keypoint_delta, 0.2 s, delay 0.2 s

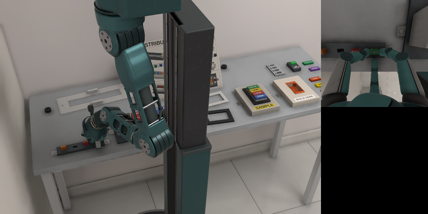R -285 1132 1145, -8 96 28, 97 15 -22, 23, tips 0 -20 153, 18 11 153, -16 9 153. Base. Camera 1159, -1 64 77, 100 2 0

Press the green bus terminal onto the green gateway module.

R500500500519503495481498504t500506497i494496497m506497497 B500500500
